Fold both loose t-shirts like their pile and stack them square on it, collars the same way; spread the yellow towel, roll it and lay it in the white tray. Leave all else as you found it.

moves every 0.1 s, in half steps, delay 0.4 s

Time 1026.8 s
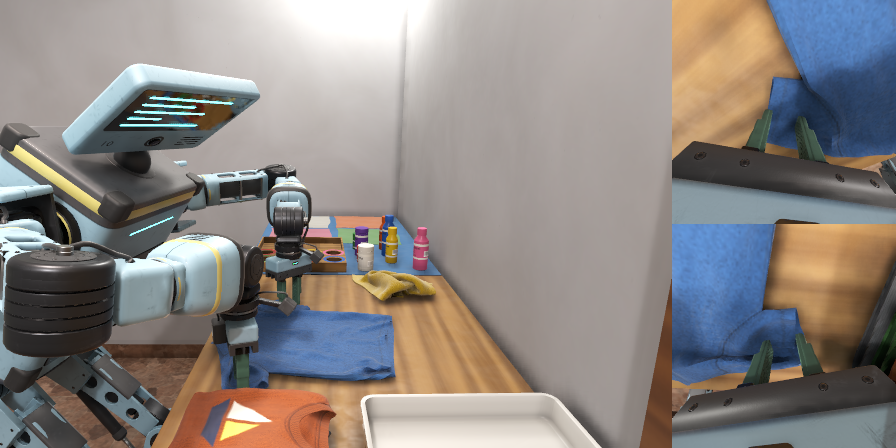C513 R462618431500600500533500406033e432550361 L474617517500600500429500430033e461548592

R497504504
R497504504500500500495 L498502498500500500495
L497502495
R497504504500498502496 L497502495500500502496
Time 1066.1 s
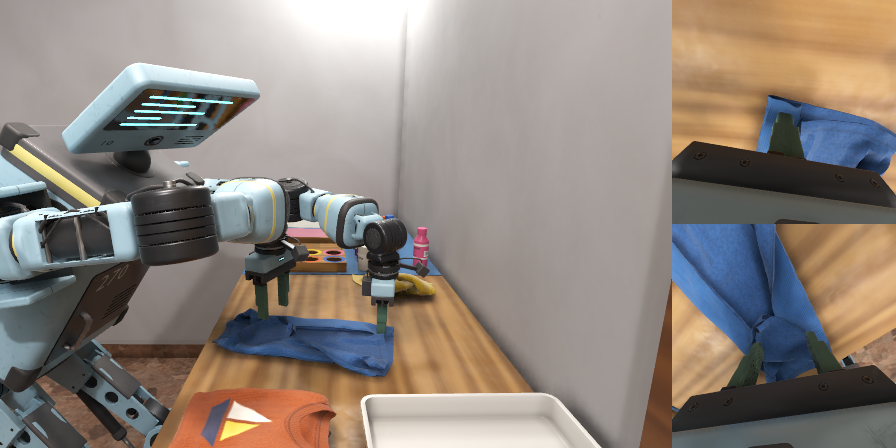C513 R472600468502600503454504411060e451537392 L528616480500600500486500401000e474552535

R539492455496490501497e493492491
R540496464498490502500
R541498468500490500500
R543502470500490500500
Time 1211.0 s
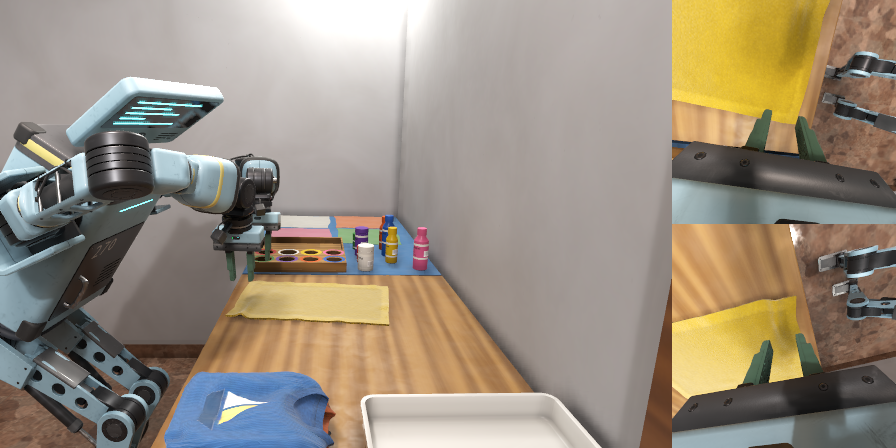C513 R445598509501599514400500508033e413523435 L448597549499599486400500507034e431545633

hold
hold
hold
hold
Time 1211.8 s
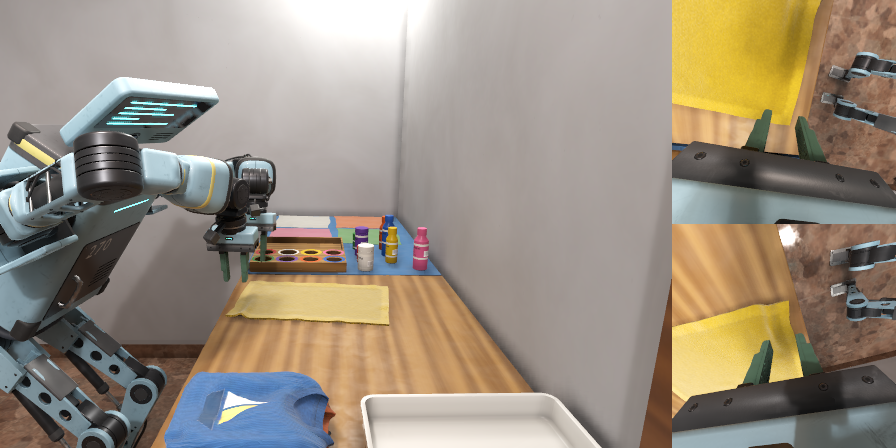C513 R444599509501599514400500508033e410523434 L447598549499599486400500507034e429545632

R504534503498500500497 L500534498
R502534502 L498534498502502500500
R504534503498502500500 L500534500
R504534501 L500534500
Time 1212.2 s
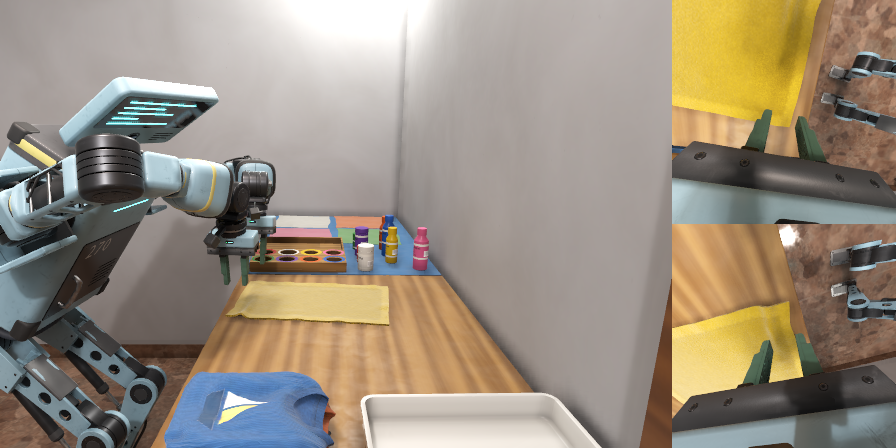C513 R444602509501599514400500508033e411525435 L447601549499599486400500507034e429547632

R504530501 L500532500502502498500
R500520502 L498520500
L500506498500500500500
R500500500 L500500500
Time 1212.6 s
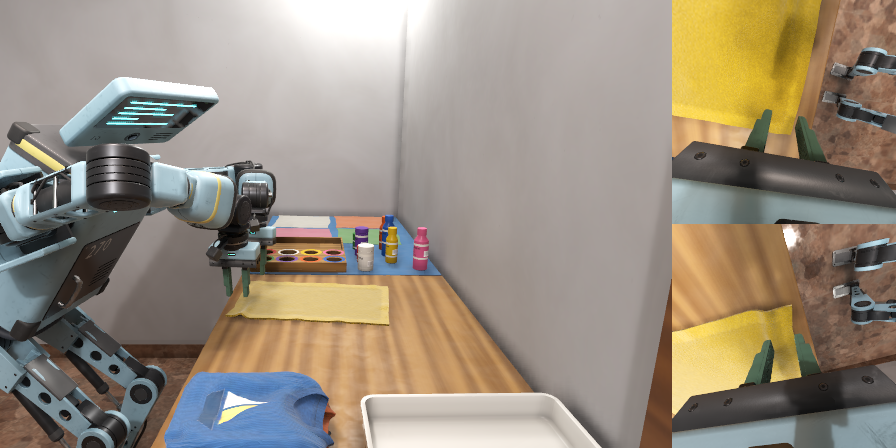C513 R444609510501599512400500509030e414528437 L447608548499599487400500509034e430550631

hold
hold
hold
R500508500 L500508500
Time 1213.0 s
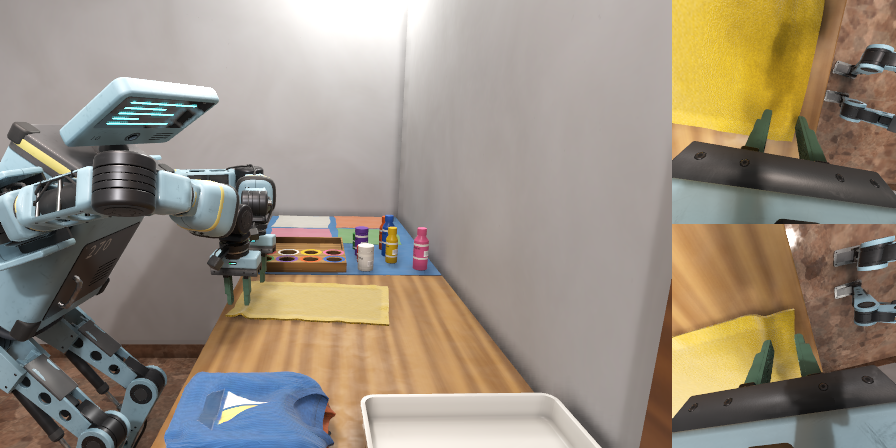C513 R445614510501599512400500509030e415530437 L447613548499599488400500509034e430553631

R500516500 L500516500
R500520500e503502507 L500520500e500502498
R500518500 L500518500
R500510500 L500510500
R500504500500500500497 L500504500500500500497
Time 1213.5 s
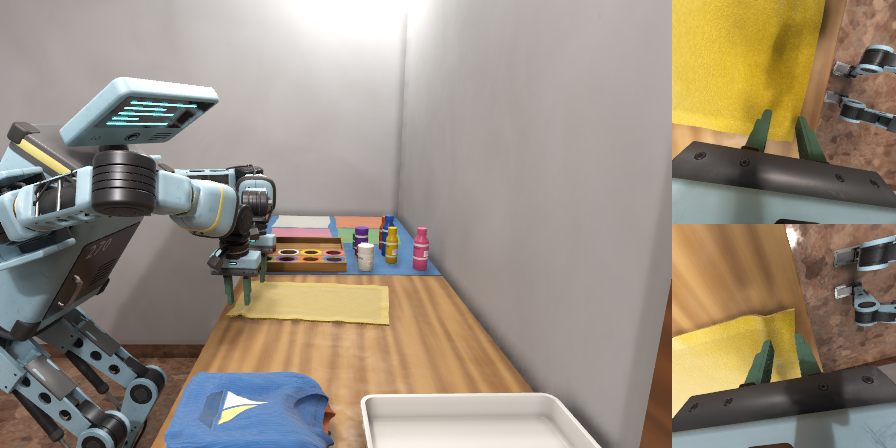C513 R445614510501599512400500509030e415531437 L447613548499599488400500509034e430553631

L500502500500500500509
hold
hold
hold
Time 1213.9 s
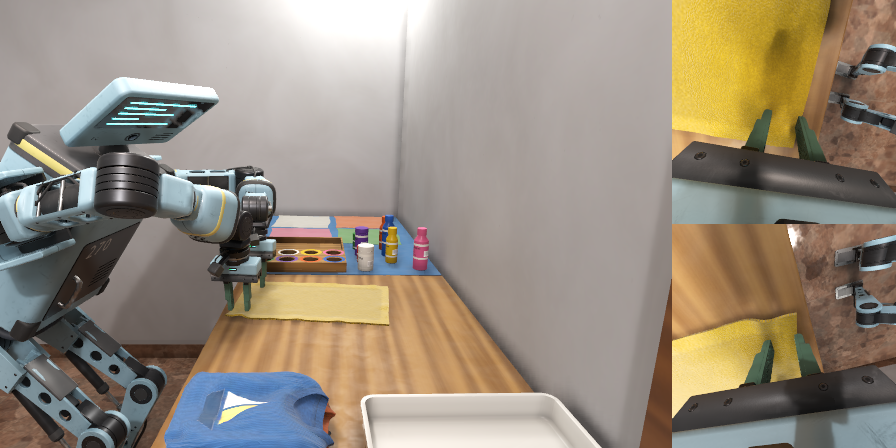C513 R445618510501599512400500509030e416531438 L447617548499599488400500509034e430554631

R500502500
R500506500
R500506500500500500503
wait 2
R500504498500500500497
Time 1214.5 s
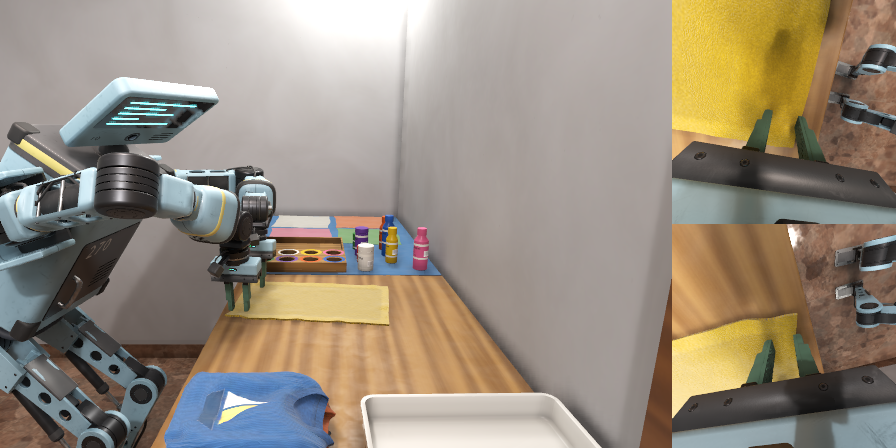C513 R445618510501599512400500509027e416531438 L447617548499599488400500509033e430554631

hold
hold
R502504500500500500496 L502502500500500500493
R504504499500500500490 L504502499500500500490
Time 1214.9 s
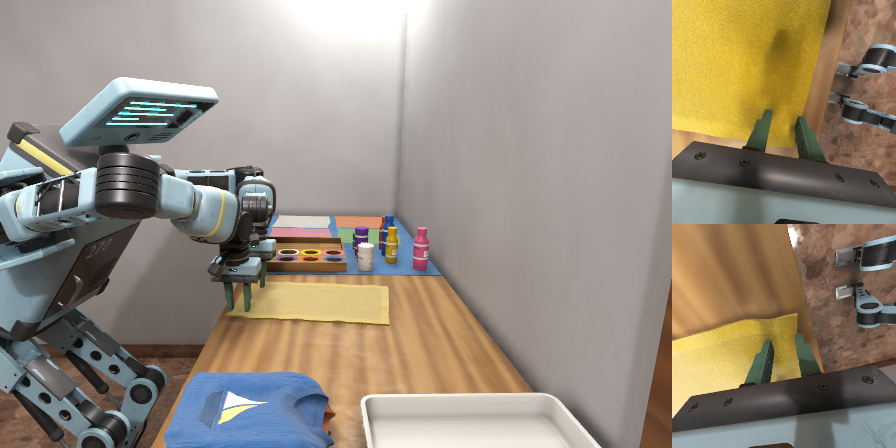C513 R445618510501599512400500509029e416532438 L447617548499599488400500509033e430554631

R504504499 L504502499500500500495
R504504499500500502497 L504504499500500500492
R506504499 L506504501
R506504499500500500495 L506504501500500500495
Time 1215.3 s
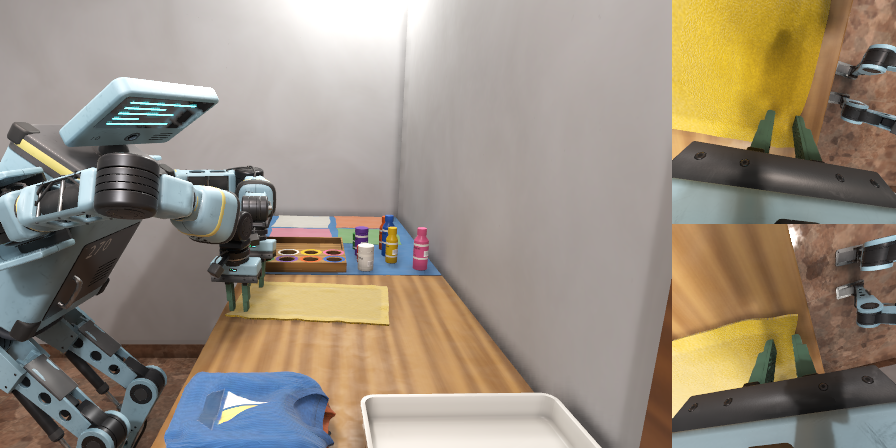C513 R445618510502599512400500509018e416532438 L447616548499599488400500509023e430554631

L506504499
R504504499500500500497 L504504499500500500497
L504504499
R504504501 L504504501500500500495
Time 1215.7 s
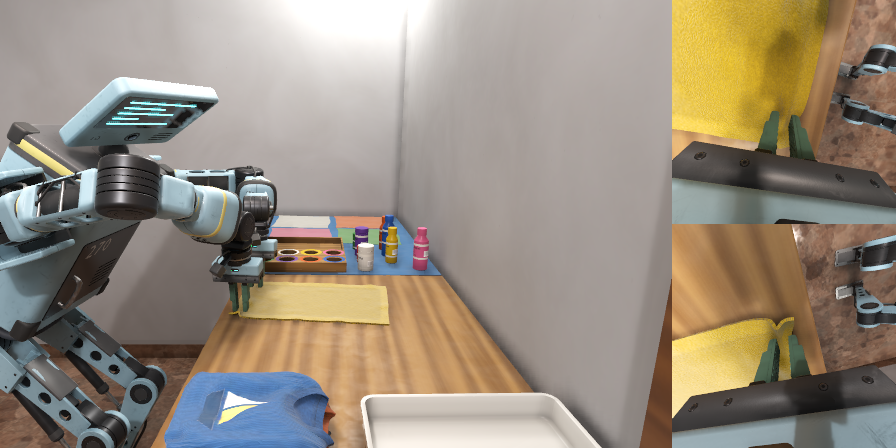C513 R446618510501599512400500509009e416532438 L448616548499599488400500509011e430554630

R506504499 L506504501
R506504499 L506504501
hold
hold
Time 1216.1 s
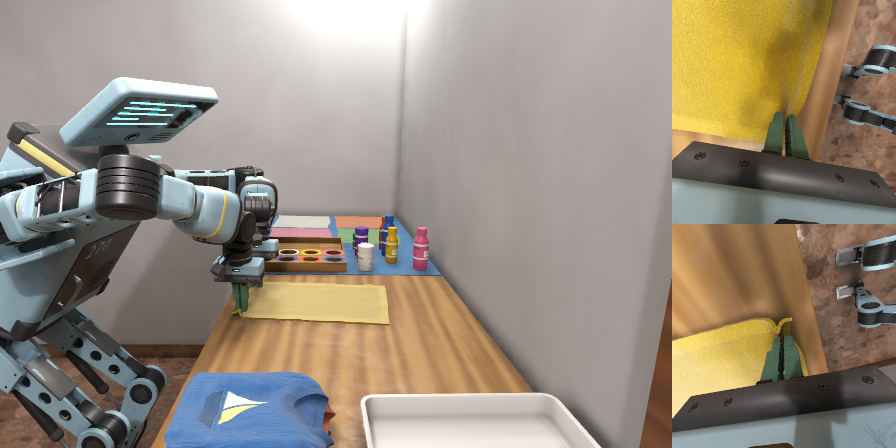C513 R446618510501599512400500509004e416532439 L449616548499599488400500509004e431554630

hold
R502492500501500508500 L504494501501500508500
R504482501502500514500 L506484499502500516500
R506476499501500518495 L506480499503500519500
R506474499501500520500 L508478499503500519500
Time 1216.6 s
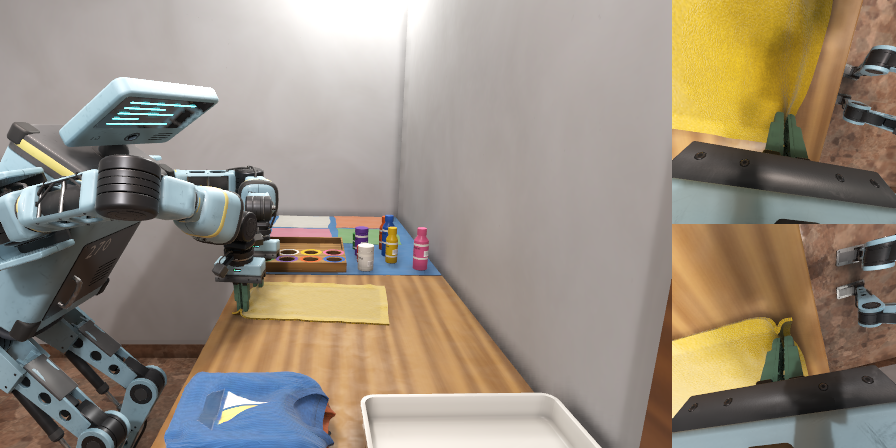C513 R447618510501599512400500509004e416532439 L449616548499599488400500509004e431554630

R510474500503500523500 L512476498503500523500
R516476498504500525500 L518476499502500527500
R522480499504500527500 L522480499502500529500
R525486498502500529500 L525486498502500529500
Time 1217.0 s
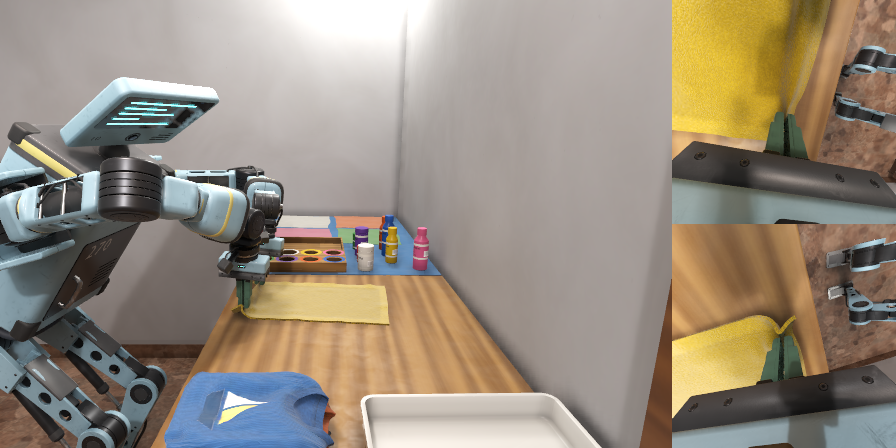C513 R448615509492599513401491509002e416533439 L450614548490599489401491509004e431554628

R524494500502498527500 L523496497502500527500
R523502497502500525500 L521502497502500525500
R518506499503500523500 L518508499503500523500
R514510498503500523500 L514510500503500523500
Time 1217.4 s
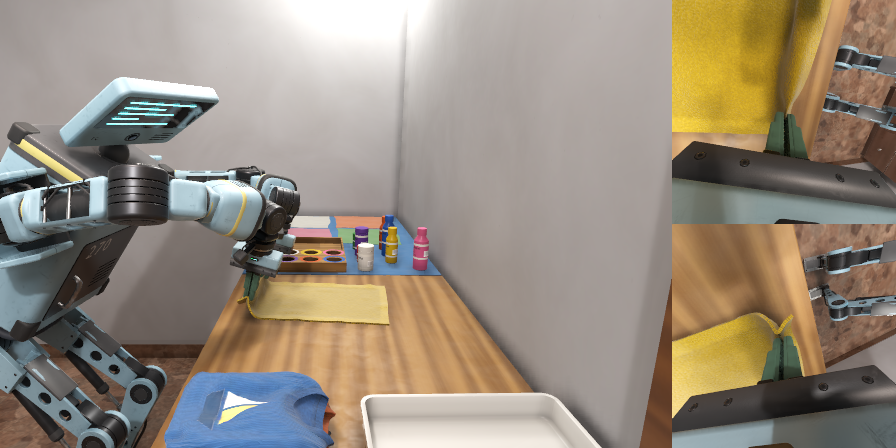C513 R451610509474595515404473509002e419537443 L454609548472596490404473509004e433554622

R506514499502500516500 L506512501504500517500
R502514500500500512500 L502514500502500510500e501506478
R498514500500500510500 L498516500500500510500e500506484
R496518501501500508500 L496516499500500510500
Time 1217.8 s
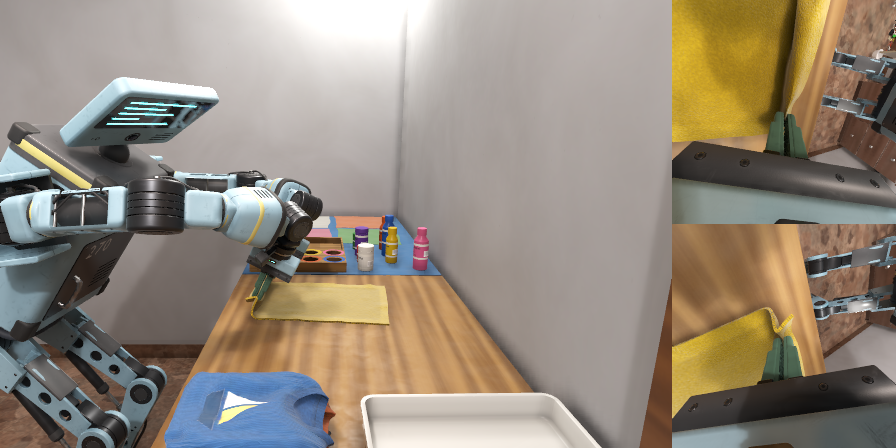C513 R456609509457589516411455508002e423543450 L459609547455589492411455508004e435557612

L498512500
R500502500500500502500 L500504500
hold
hold
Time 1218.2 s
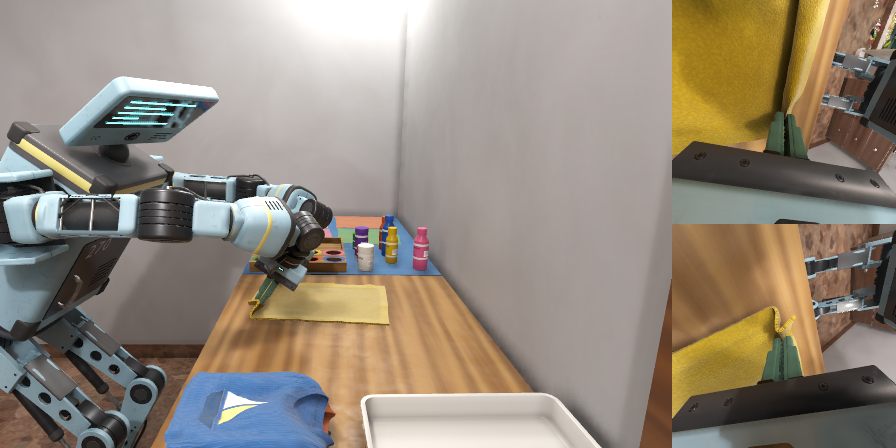C513 R457612509448583517416446508002e425548456 L460611547446584493416446508004e436559607

hold
R502506498 L502504500
R504508499500500500510 L504508501500500500510
R502506500500500500506 L502508500500500500504
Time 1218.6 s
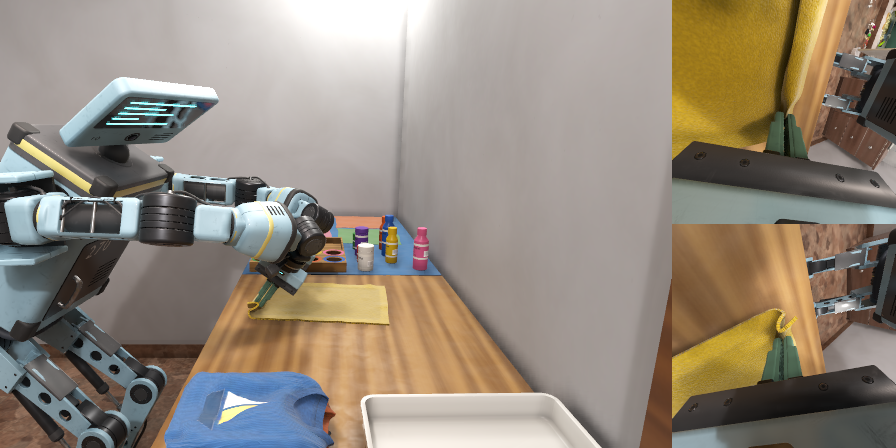C513 R457614509446582517417444508002e425550456 L459613547444582493417444508004e436560606

R498502500500500500504 L498504500500500500506
R496498501 L496500499
R496496501500500500511 L496498499500500500510
R496496501 L494496501
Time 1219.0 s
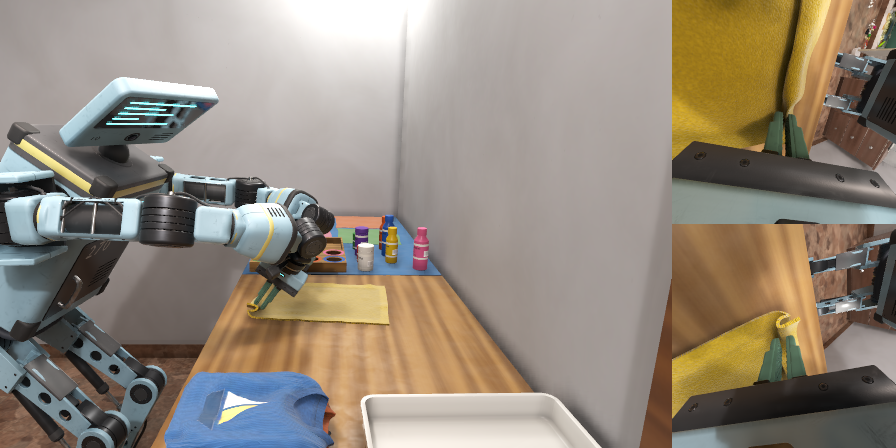C513 R457615509446582517417444508012e425550457 L460614547444582493417444508013e436560605

R496496499500500500505 L494496501500500500506
R496496499 L496494499
R496494499500500498506 L498492500500500498505
R498488500500500490500e496472487 L500488500500500490500
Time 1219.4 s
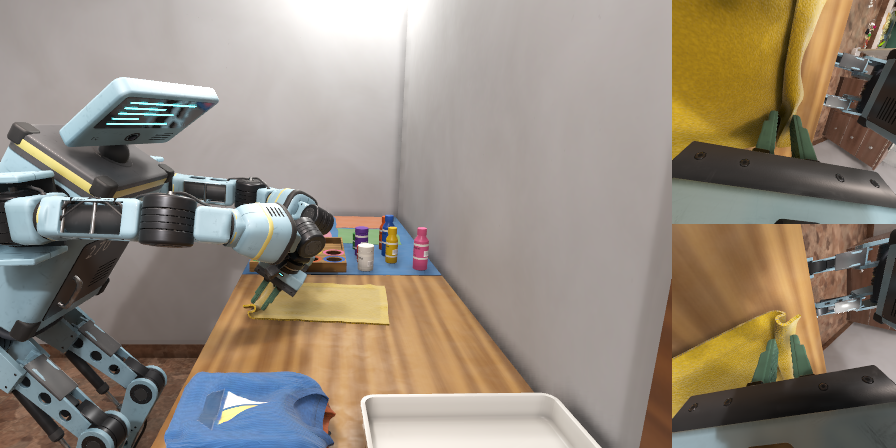C513 R456614509446582517417444508018e425550456 L459614547444582493417444508019e436561606

R500480500499500482504e491464476 L500482500499500482505
R500474502497500477500e490462474 L500476500497500477500
R500476500497500477500 L502474500497500477500
R500480500496500473500 L500480500498500473500
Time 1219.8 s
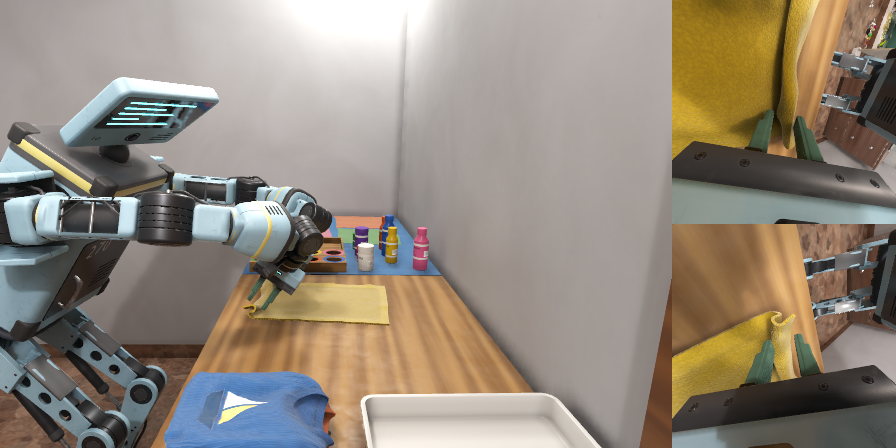C513 R455613509447583517417445508029e424549455 L458612547445583493417445508030e436560607

R498486500497500467504 L496484499497500467504
R494488499497500465500 L494486501497500465500
R490488498497500465500 L492486501497500467500
R490490500497500467500 L490490500497500467500e488476539
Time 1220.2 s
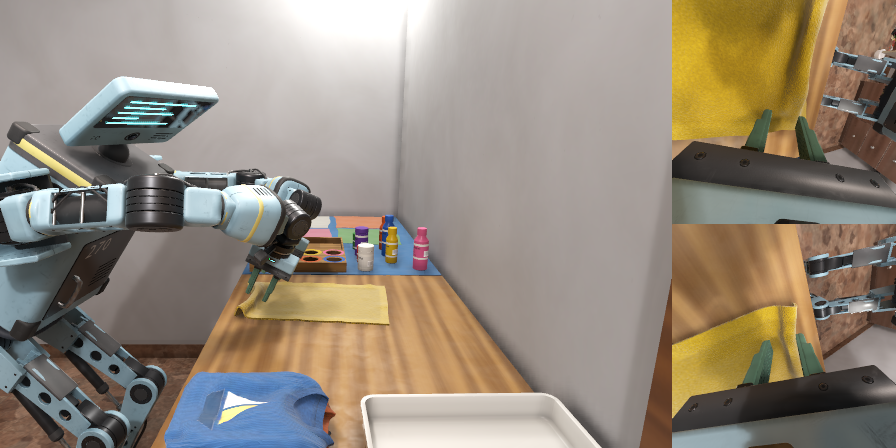C513 R456608509462591515409460508033e422541450 L458607547460591491409460508035e435555614

R490492500497500467505e477458480 L490492502497500465504e486474536
R490494500495502465500 L490494502497500465500
R490496500495502465500 L488496500497500467500
R490500500497500465500 L490500500497500467500
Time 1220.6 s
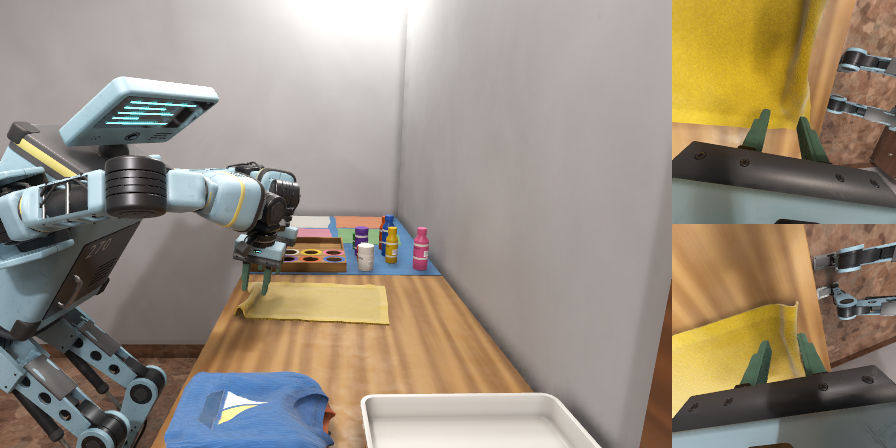C513 R454605509487598513401486509037e418532442 L457605547484598489402485509039e433550623

R490500500497500467500e487484490 L492500501497500465500
R492502501497500467500e494500489 L492502501497500465500
R492506501495500465500e497502491 L492504501497500467500
R492508501495500465500e503512494 L490506500497500467500
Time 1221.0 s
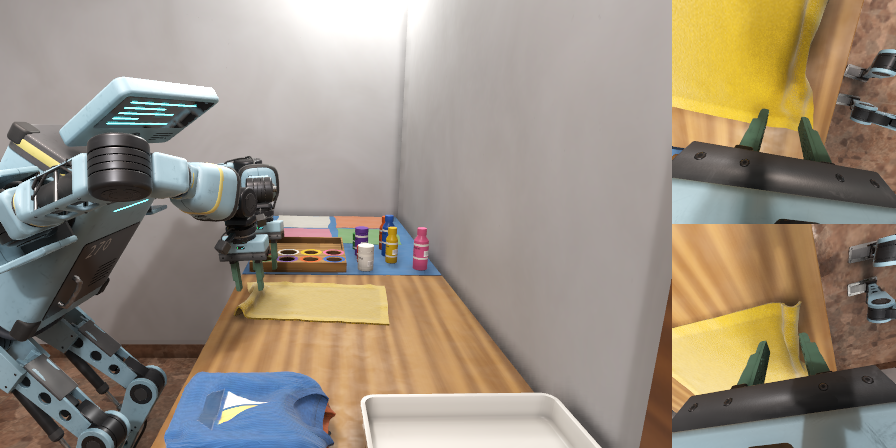C513 R452604509513599511401512509042e413524438 L454604548510599487401511509043e430546630

R492508501497500465500e507522495 L490508500497500465500
R494510499497500465500e510524500 L492510501497500465500
R494510499497500467500e512520512 L492512501497502469500
R496506501497500479500 L494508499497502479500
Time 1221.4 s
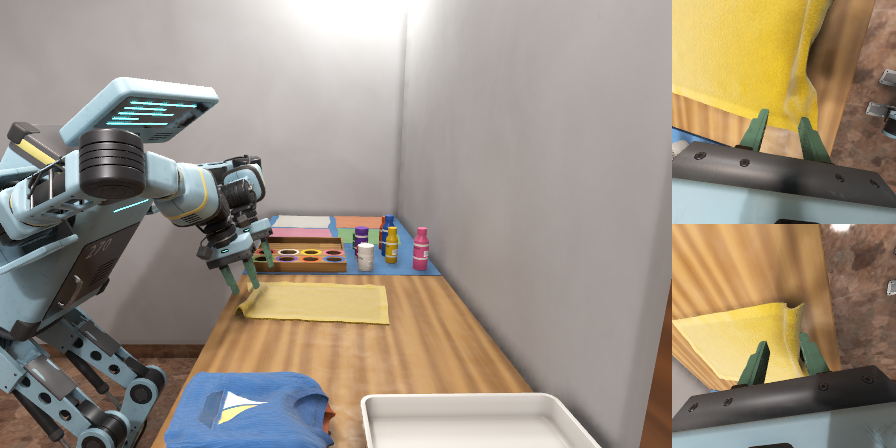C513 R449605509537592508407537508042e411522436 L453604548535592485407536508043e429545633

R500500502499500492500
hold
hold
R500504498502500514500 L500502502502500514500
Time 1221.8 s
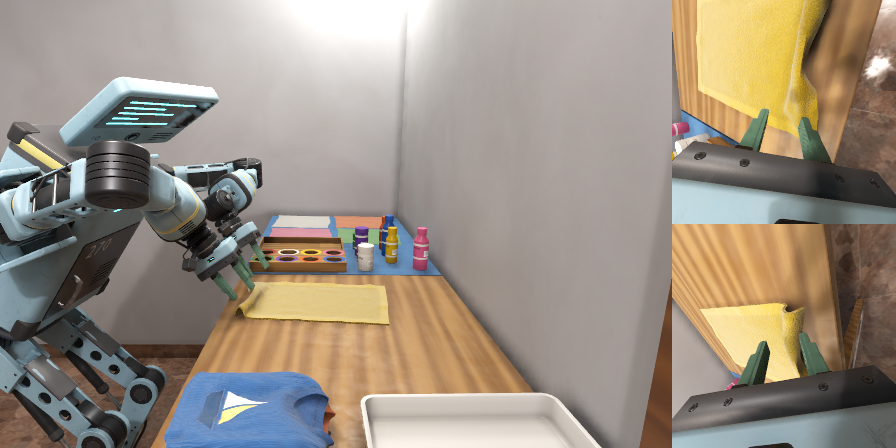C513 R448607509558581507419558507042e413527436 L450606548556581482419558508043e429547634

R500506498502500529497 L500506502504500529497
R502504498503500535500 L500506502503500533500
R502504498503500535500 L498506502503500533500e500492500
R502504500505500533500e498498500 L498506502503500533500
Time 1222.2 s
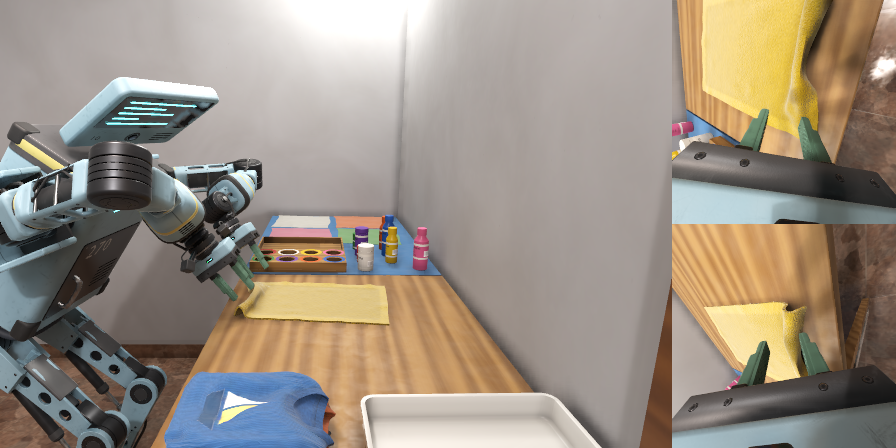C513 R448607510558581507419558507042e413527437 L450607548556581482419558508043e429548633

R500504500505500533500 L498504502503500535500
R502504498503500533500 L500504502503500533500
R500508498503500535500 L500508502503498533500
R500504500503500533500 L498506502503500533500
